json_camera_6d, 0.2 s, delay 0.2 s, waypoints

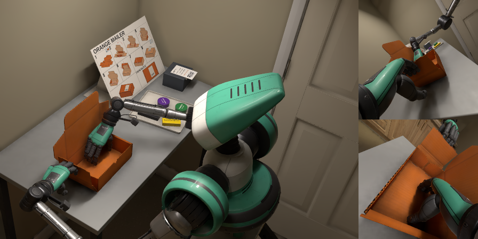R -310 144 1880, -14 76 63, -50 50 -71, 83, tips 16 -4 124, 21 94 126, 5 94 125, -12 97 122, -27 95 107. L -387 220 1649, 9 33 94, -35 89 -28, 58, tips 15 -11 125, 21 -84 126, 4 -83 125, -12 -84 122, -28 -86 109. Base. Camera 2158, 12 -76 -64
{"right": {"position": [-0.310, 0.144, 1.880], "rotation": [0.855, 0.414, -0.313, -0.500, 0.496, -0.709], "gripper": 0.083, "thumb": [0.016, -0.004, 0.124], "index": [0.021, 0.094, 0.126], "middle": [0.005, 0.094, 0.125], "ring": [-0.012, 0.097, 0.122], "little": [-0.027, 0.095, 0.107]}, "left": {"position": [-0.387, 0.220, 1.649], "rotation": [0.932, 0.306, -0.197, -0.352, 0.893, -0.279], "gripper": 0.058, "thumb": [0.015, -0.011, 0.125], "index": [0.021, -0.084, 0.126], "middle": [0.004, -0.083, 0.125], "ring": [-0.012, -0.084, 0.122], "little": [-0.028, -0.086, 0.109]}, "base": [0.000, 0.000, 0.000]}

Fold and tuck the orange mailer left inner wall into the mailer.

{"right": {"position": [-0.312, 0.155, 1.892], "rotation": [0.855, 0.407, -0.322, -0.504, 0.504, -0.702], "gripper": 0.082, "thumb": [0.015, -0.001, 0.125], "index": [0.021, 0.095, 0.125], "middle": [0.004, 0.094, 0.125], "ring": [-0.012, 0.097, 0.122], "little": [-0.028, 0.097, 0.107]}, "left": {"position": [-0.363, 0.182, 1.691], "rotation": [0.909, 0.340, -0.242, -0.394, 0.891, -0.227], "gripper": 0.058, "thumb": [0.015, -0.010, 0.125], "index": [0.021, -0.084, 0.126], "middle": [0.004, -0.084, 0.125], "ring": [-0.012, -0.084, 0.122], "little": [-0.028, -0.086, 0.109]}, "base": [0.000, 0.000, 0.000]}
